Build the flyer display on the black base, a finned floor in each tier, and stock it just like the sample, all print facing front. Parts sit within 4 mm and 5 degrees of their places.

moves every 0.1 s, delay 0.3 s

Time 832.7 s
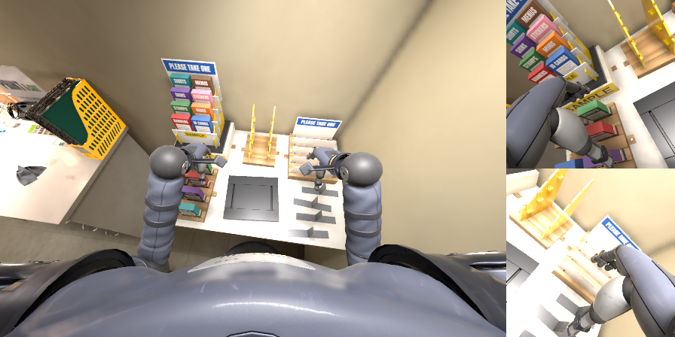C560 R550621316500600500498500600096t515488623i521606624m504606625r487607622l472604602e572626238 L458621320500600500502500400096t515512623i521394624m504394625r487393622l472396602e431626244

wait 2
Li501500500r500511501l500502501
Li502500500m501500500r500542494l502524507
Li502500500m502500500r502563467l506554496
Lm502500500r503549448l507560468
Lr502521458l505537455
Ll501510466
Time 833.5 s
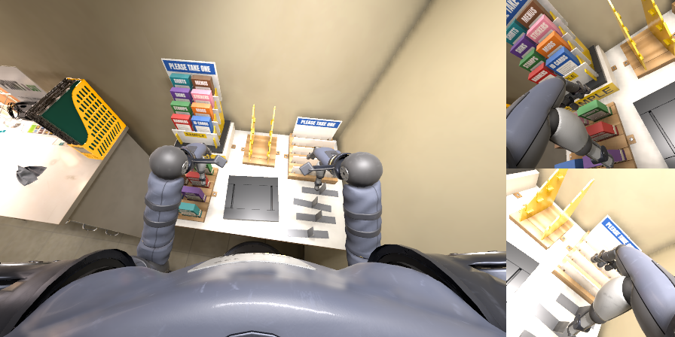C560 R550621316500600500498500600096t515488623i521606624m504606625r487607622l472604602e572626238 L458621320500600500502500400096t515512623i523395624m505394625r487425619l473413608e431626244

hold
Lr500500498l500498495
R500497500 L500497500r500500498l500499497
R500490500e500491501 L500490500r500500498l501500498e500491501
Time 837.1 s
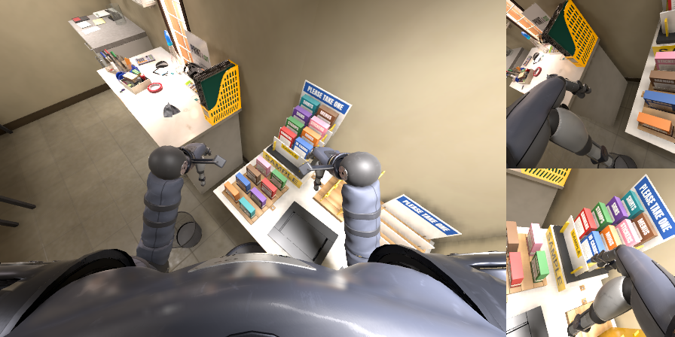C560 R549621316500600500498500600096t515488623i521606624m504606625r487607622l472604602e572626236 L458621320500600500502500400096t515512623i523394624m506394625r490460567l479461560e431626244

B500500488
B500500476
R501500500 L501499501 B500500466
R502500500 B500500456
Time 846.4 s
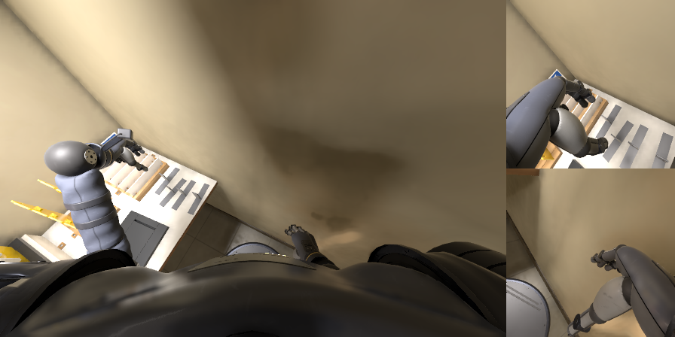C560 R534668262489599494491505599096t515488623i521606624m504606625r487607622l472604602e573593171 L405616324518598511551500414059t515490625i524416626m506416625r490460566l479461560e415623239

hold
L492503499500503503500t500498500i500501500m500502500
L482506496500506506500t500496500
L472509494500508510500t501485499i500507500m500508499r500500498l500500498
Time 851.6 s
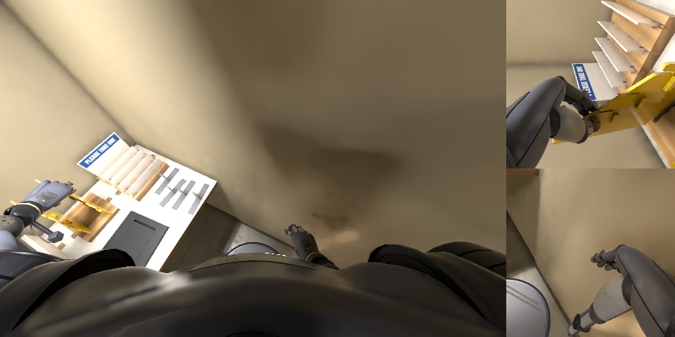C560 R534668262489599494491505599096t515488623i521606624m504606625r487607622l472604602e573593171 L324646305439571535454504411000t515461624i524446625m506446625r491460562l479460555e387598205

L552499483501498500500e547517477
L553499483500498500500e549514480
L551500483r500499498l500499499e549510483
L547501485500499500500e547507485
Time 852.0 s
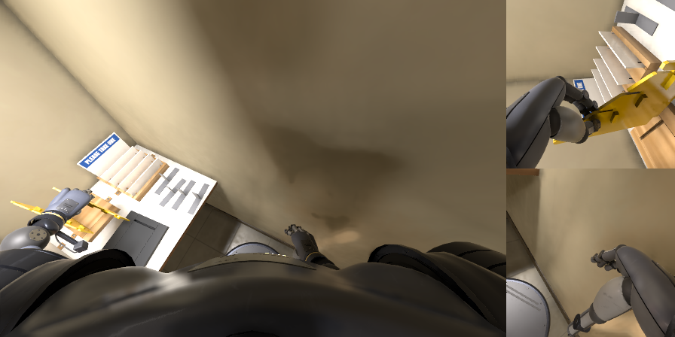C560 R534668262489599494491505599096t515488623i521606624m504606625r487607622l472604602e573593171 L344645298437571533457504410000t516461624i524446625m508446625r491460559l479460553e401601191

L536501488
L525501492500499499500r500498499
L513501496
hold
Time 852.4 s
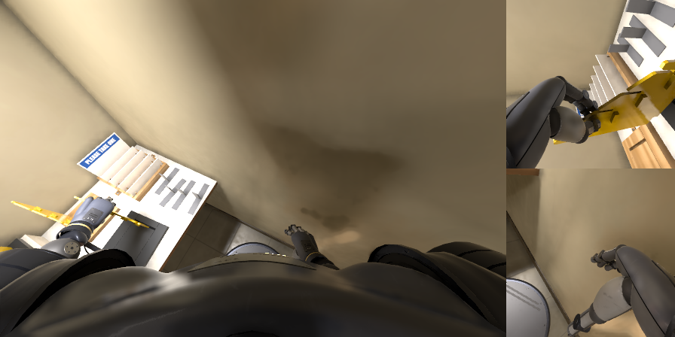C560 R534668262489599494491505599096t515488623i521606624m504606625r487607622l472604602e572593171 L368645290436570532459504409000t516461624i524446625m508446625r490458556l478459551e422606183

hold
hold
L500505500
L500509500500501500500
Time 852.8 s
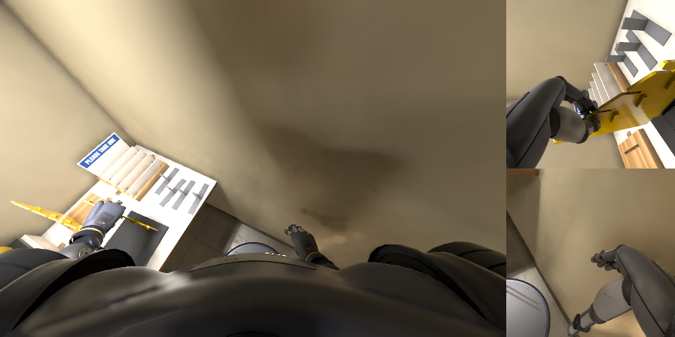C560 R534668262489599494491505599096t515488623i521606624m504606625r487607622l472604602e573593171 L375645288436571531460504408000t516461624i524446625m508446625r490457556l478459551e429606181

L500510500
L499509500500501499500
L499508500
L500507500
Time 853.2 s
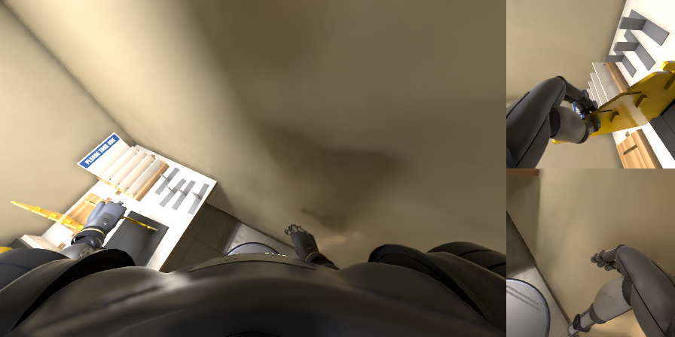C560 R534668262489599494491505599096t515488623i521606624m504606625r487607622l472604602e573593171 L375647288437571531460504409000t516461624i524446625m508446625r490457556l478459551e428606181

L501507500
L501507500
L500505500
hold
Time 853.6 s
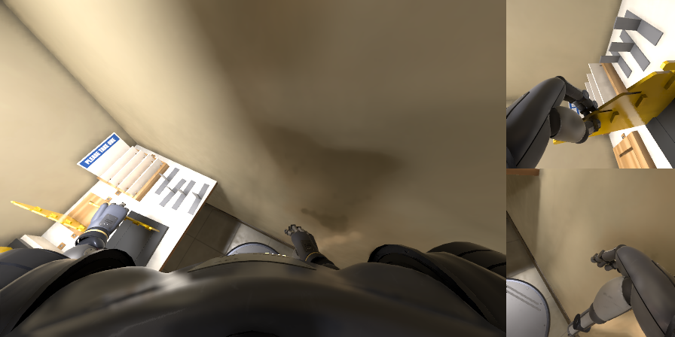C560 R534668262489599494491505599096t515488623i521606624m504606625r487607622l472604602e573593171 L375651288437571532459505409000t516461624i524446625m508446625r490457556l478459551e427606181

hold
L500502500t501491497i498505499m499505498
Lt501500500i500501500m500501500
Lt500501500i500498500m500498500
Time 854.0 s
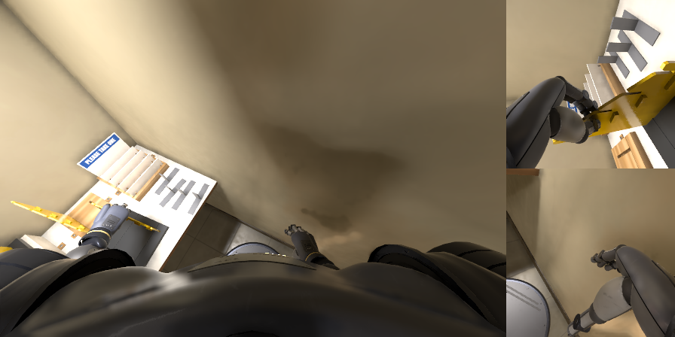C560 R534668262489599494491505599096t515488623i521606624m504606625r487607622l472604602e572593171 L375653288437571532459505409001t515461624i524446625m508446625r490457556l478459551e426606181

L500499499t500502500i501497500m500497500
L503490497t500503500i500496500m500496500
L506479496t500505500i500494500m500494500r500501502l500501502e508497494
L500467496r500504503l500501504e500495494
L489459497500501501500t500503500m499497500r500501505l500501503e486491495
L478455499i499499500r500501503l501501505
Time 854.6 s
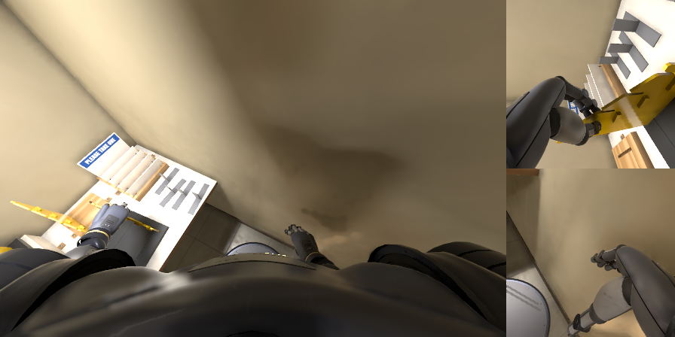C560 R534668262489599494491505599096t515488623i521606624m504606625r487607622l472604602e573593171 L376650287438571532459505409008t515465624i525442625m508442625r490457556l478459551e427605180

L469458500r500499505
L460469501500501500500l501501504
L453484500r500500503l500500502e459480503
L449500500500501500500l500500501e470492510
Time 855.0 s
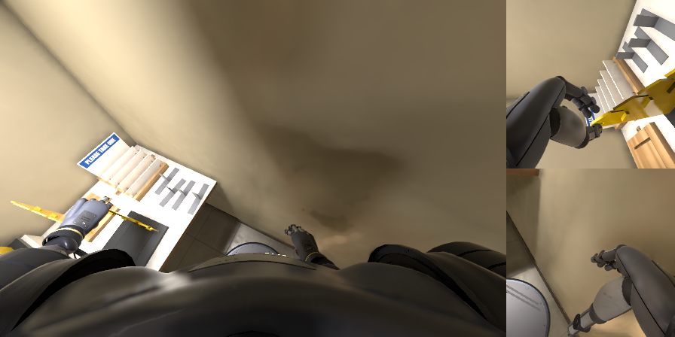C560 R534668262488599494491505599096t515488623i521606624m504606625r487607622l472604602e572593171 L370632286437571533458504409015t515468624i524438625m507438625r490459561l478460557e422601178

L449513500500501500500r500501501e479503517
L449519500500501501500r500501501e479503519
L448520500500501501500r500500501e477500520
L448520500500501500500e477501523
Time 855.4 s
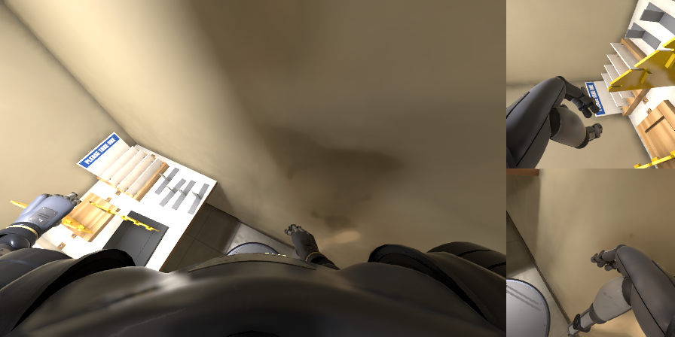C560 R534668262489599494491505599096t515488623i521606624m504606625r487607622l472604602e573593171 L349628286438571534456504410016t515468624i524438625m507438625r490459565l479461559e406594180

L449520500500502500500
L449520500
L452519500500501501500
L463521501
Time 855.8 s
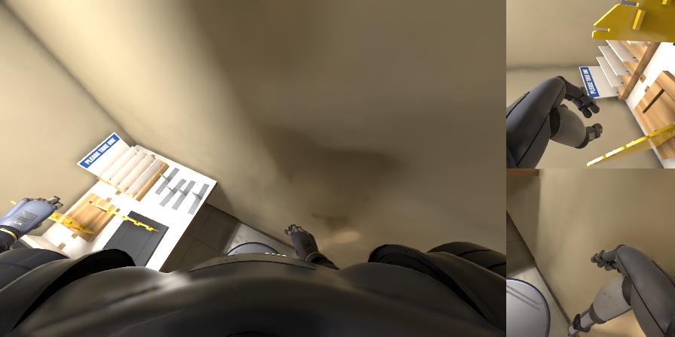C560 R534668262489599494491505599096t515488623i521606624m504606625r487607622l472604602e573593171 L327637286439571535454505411016t515468624i524438625m507438625r490460566l479461559e396595189

L475523502
L485523503t500495499i500502499m499502499
L491519503t500498500i500502500m500502500
L496511502t500495499i500502500m500502500
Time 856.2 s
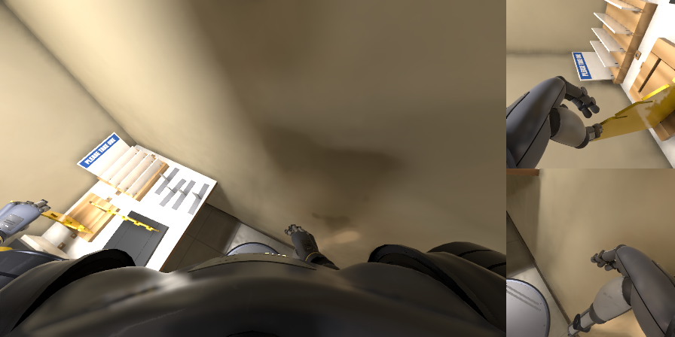C560 R534668262489599494491505599096t515488623i521606624m504606625r487607622l472604602e573593171 L309646287439571536453505412016t515468624i524438625m507438625r490459566l479461559e388598203

Lt501491497i499504499m500504499r500500497l500500497
Lt500501500i500500501m500500501r500500501l501500500
Li500499501m500499501l500500501
L500500500t499506502i501502501m500503501
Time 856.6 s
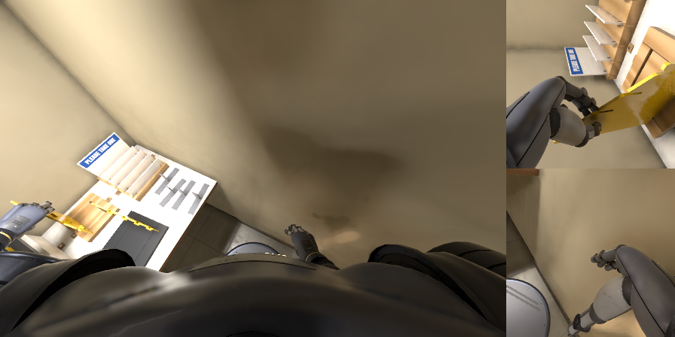C560 R534668262489599494491505599096t515488623i521606624m504606625r487607622l472604602e573593171 L305652288439571536453504412011t515465624i524440625m506440625r490459566l479461559e386600211

L500501501499500500500i500506500m500505500
L501501502499500501500i500507499m500506499
L501500501499500501500i500507499m500506499
Lt501492498i499504498m500503498r500500499l501500499
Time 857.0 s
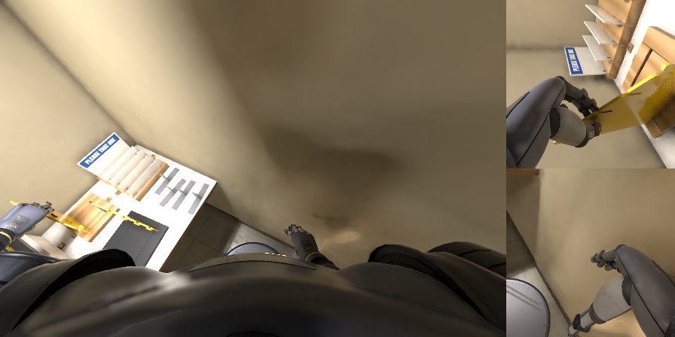C560 R534668262489599494491505599096t515488623i521606624m504606625r487607622l472604602e573593171 L305652288439571536453504412009t515466624i524442626m506442626r490459566l478461560e386600211

L500499500t500496500i500502500m500502500l501500500
Lt500496499m500501500
Lt501490497i499506498m499505498r500500498l500500499
L500498500t502483494i497510496m499509496r500500497l500500497
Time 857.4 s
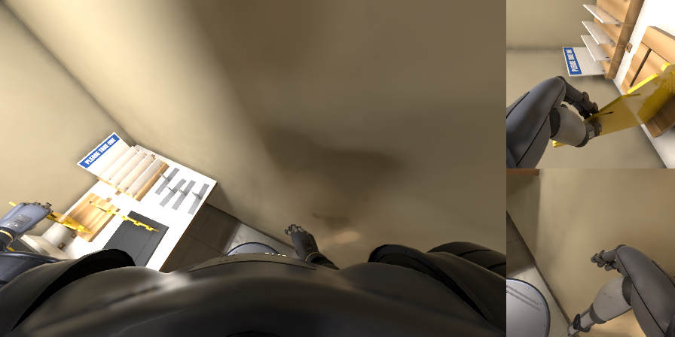C560 R534668262489599494491505599096t515488623i521606624m504606625r487607622l472604602e573593171 L305652288438571535453503412003t515466624i524448625m506448625r490459566l479461559e386600211

L501490499t502481493i497510495m499509495
L504482497t502481493i497511496m499509495r500500497l501500497
L517482488r500500497
L530487479500499500500l500499498e519497461
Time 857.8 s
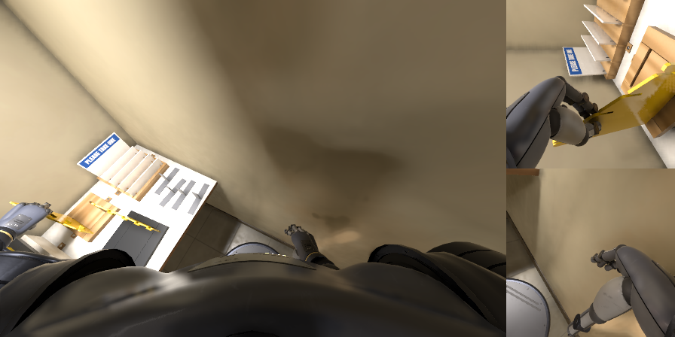C560 R534668262489599494491505599096t515488623i521606624m504606625r487607622l472604602e573593171 L305652288438571535453503412000t515464624i523449625m506449625r491460563l479461557e386600211

L538492472500498500500r499500497l500500498e527498457
L540495470501498500500e532499459
L541498470501498500500r500499497l500499498
L541499471
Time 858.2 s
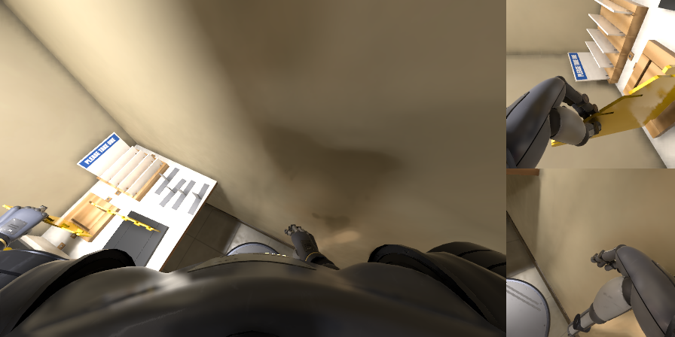C560 R534668262489599494491505599096t515488623i521606624m504606625r487607622l472604602e573593171 L314645282438571534454502411000t515464624i523450626m505450624r491460560l479460555e390598200

L541499471500499499500
L540499471500498499500t501480493m500508496r499499499l500499499
L541500470501498500500
L541500470
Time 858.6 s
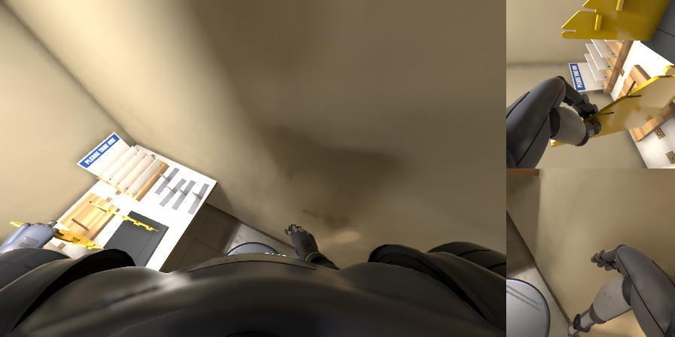C560 R534668262489599494491505599096t515488623i521606624m504606625r487607622l472604602e573593171 L332644269437570533456503410000t515464624i523450626m505450624r490459557l479459552e406598183

L539500472500499500500t502481493r500499499l500500499
L535501475500498499500
L527502481
L518502487
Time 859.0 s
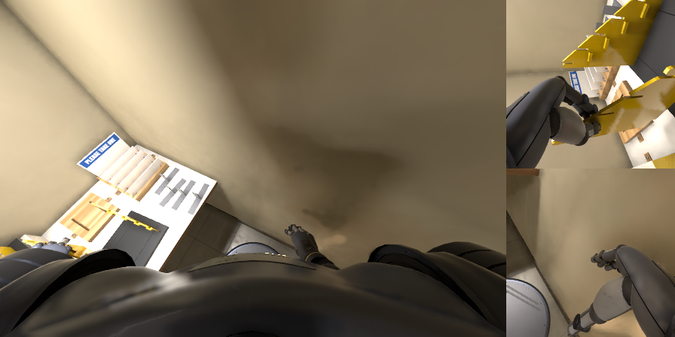C560 R534668262489599494491505599096t515488623i521606624m504606625r487607622l472604602e573593171 L347644258436570532458504409000t514464624i523450626m506449625r490458557l478458552e425596172

L509501493500500500500
hold
L500500500
hold
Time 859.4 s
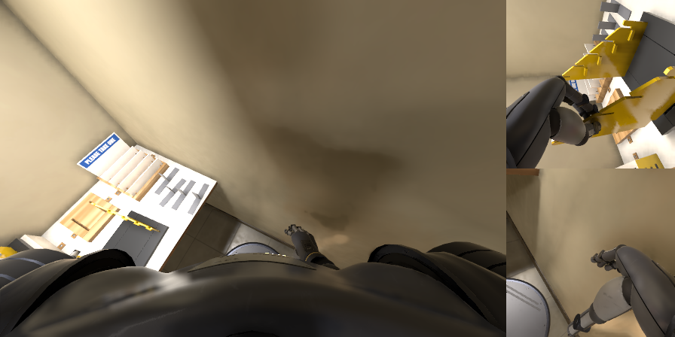C560 R534668262489599494491505599096t515488623i521606624m504606625r487607622l472604602e572593171 L360645249436571531460504408000t515464624i523450626m506449625r490457556l478458551e439593167

L500501501
L501506502500500498500
L501510503499499496500
L501508503
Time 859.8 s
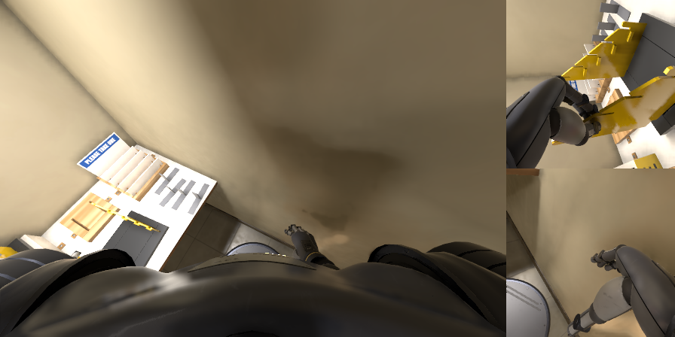C560 R534668262489599494491505599096t515488623i521606624m504606625r487607622l472604602e573593171 L360645248436571531460504408000t515464624i523450626m506449625r490457556l478458551e441593167

hold
hold
hold
hold
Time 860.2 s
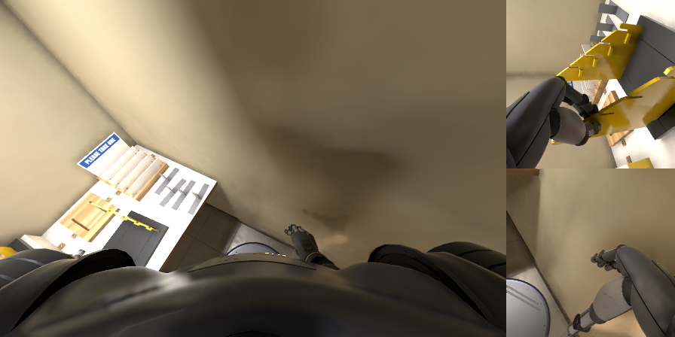C560 R534668262489599494491505599096t515488623i521606624m504606625r487607622l472604602e573593171 L360649249439573530461505408000t515464624i523450626m506449625r490457556l478458551e439594168

L500502499500500499500
L500504499
L500505500
L501506500
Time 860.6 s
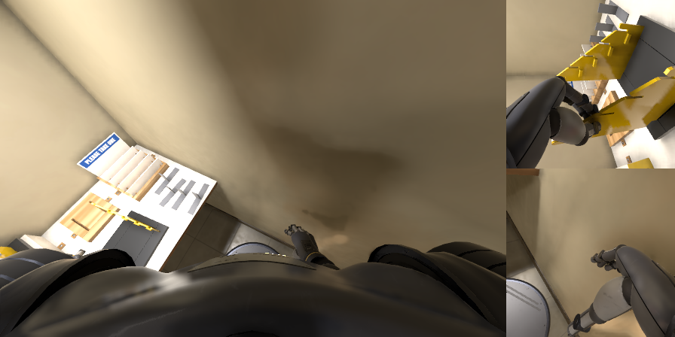C560 R534668262489599494491505599096t515488623i521606624m504606625r487607622l472604602e573593171 L360648249439573530461505408000t515464624i523450626m506449625r490457556l478458551e439594168

L501507499
L500507499
L500504500
hold
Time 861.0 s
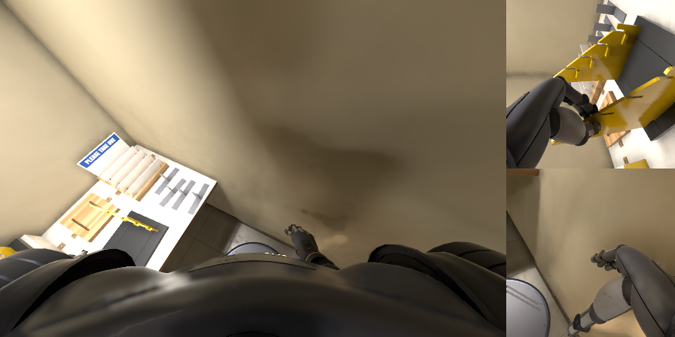C560 R534668262489599494491505599096t515488623i521606624m504606625r487607622l472604602e573593171 L361651249439574530461505408000t515464624i523450626m506449625r490457556l478458551e439595169

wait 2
L500501500t500490497i499505498m500505498
L500502500t501500500i500501500m500501500
L500501500t500502500i500498500m500498500
L501499499t500502500i500497500m500497500e499497498
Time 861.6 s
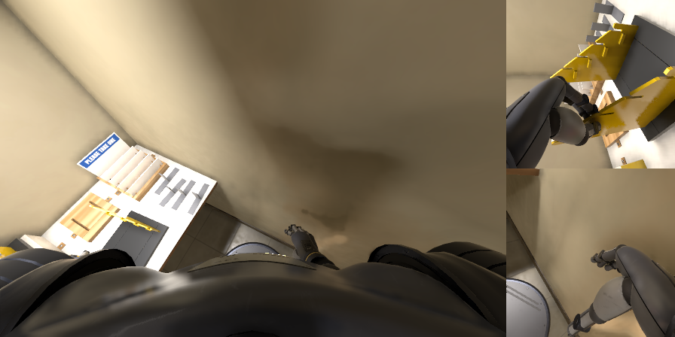C560 R534668262489599494491505599096t515488623i521606624m504606625r487607622l472604602e573593171 L360653249439574530461505408000t514464624i523450626m506449625r490457556l478458551e439596169

L504490498t500503500i500494501m500496500e502491493
L507480499501499499500t501505499i501488500m500491500r500501502l500501501e504487491
L508473508502495497500i500490498m500492500r500503503l501502505e501487491
L508471522502490495500t501501500i500492499r500502506l501501504e495493495
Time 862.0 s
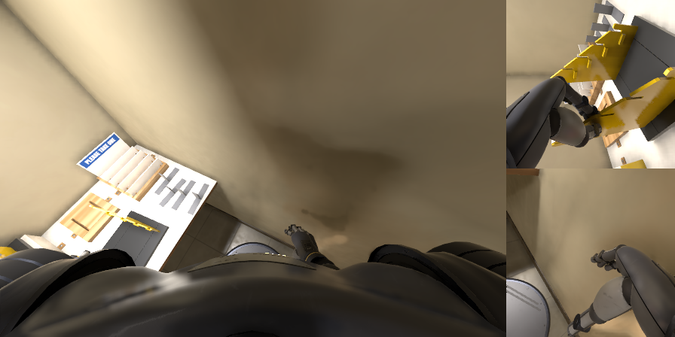C560 R534668262489599494491505599096t515488623i521606624m504606625r487607622l472604602e573593171 L361652249439574530461505408005t514468625i523449626m506447625r490457556l478458551e439595169

L506475533503487493500t500498501i500496500r500501504l501502504e493507505
L503480539504485491500t500497500l500501504e498526519
L501482541504483491500t500498500r500500502l500500504
L501482540504482491500r500500502
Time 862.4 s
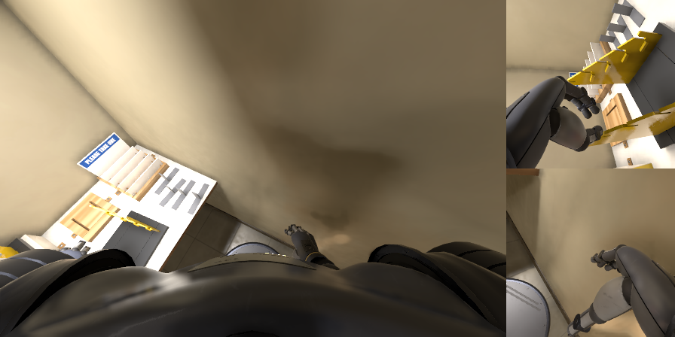C560 R534668262489599494491505599096t515488623i521606624m504606625r487607622l472604602e572593172 L364642253440576526469508405018t515472624i523439625m506439625r490460560l478460554e439591166

L502482539504482491500r500500502
L503482538503483491500r500500502e496538549
L502485538503483491500r500500502e487528544
L501489539504483491500e481521541
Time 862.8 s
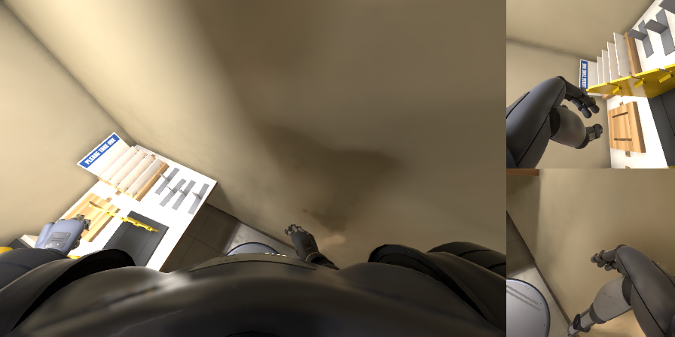C560 R534668262489599494491505599096t515488623i521606624m504606625r487607622l472604602e573593171 L365635269445582517493516402016t515469624i523438626m506438625r490460563l478461559e439606178

L501495539504483491500e481517540
L502502538504483491500e482514539
L502514538504483491500e485510534
L502524539504483491500e486507530
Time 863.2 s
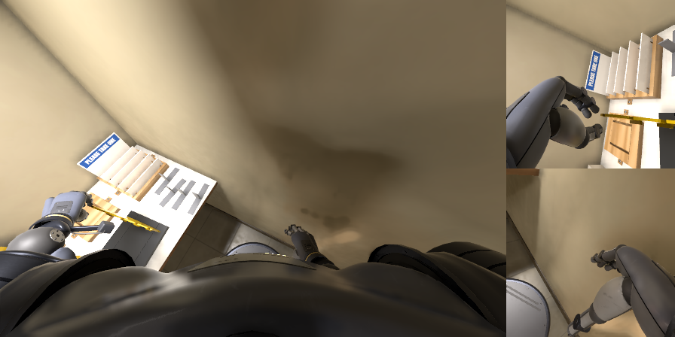C560 R534668262489599494491505599096t515488623i521606624m504606625r487607622l472604602e573593171 L366628288455589508524521405016t515469624i523438626m506438625r490460565l478461559e435619198

L502530539504483491500e486504529
L502531538504484491500e485503529
L502531538504484491500e490503533
L502531538504483491500e493503536
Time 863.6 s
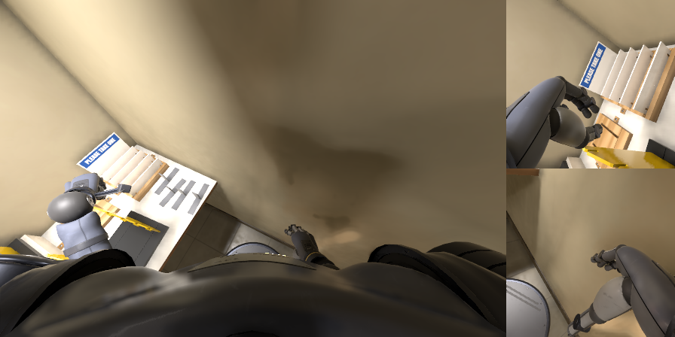C560 R534668262489599494491505599096t515488623i521606624m504606625r487607622l472604602e572593171 L367635305466594503550521416016t515469624i523438626m506438625r490460566l478461559e427624214

L502531539504483492500e499503540
L502531538504484492500e499500540
L502530538504484491500e503499542
L501530535504484491500e501497540
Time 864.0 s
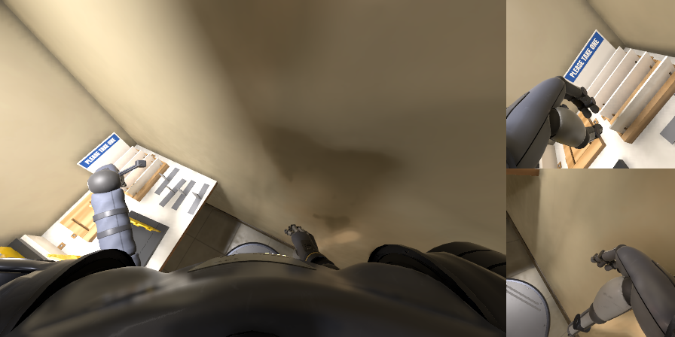C560 R534668262489599494491505599096t515488623i521606624m504606625r487607622l472604602e573593171 L369649321479598501572517433016t515469624i523438626m506438625r490460566l478461559e423625228

L502529527503488493500e496495529
L500526517502493497500i500501500e497496518
L500524507501497498500t500495499i500503499m500502499e502499509
L501522501t500498500i500502500m500502500e503500503
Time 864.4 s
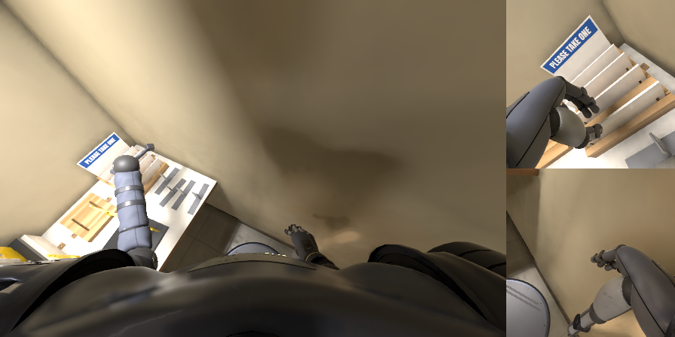C560 R534668262489599494491505599096t515488623i521606624m504606625r487607622l472604602e573593171 L370663337491600503587509452016t515469624i523438626m506438625r490460566l478461559e423625246

L501513500t500495499i500502500m500502500e501500500
Lt501491498i500504499m500504499r500500498l501500498
Lt500501500i501500500m500500501r500500501l501500500
Li500499500m500499501r500500501
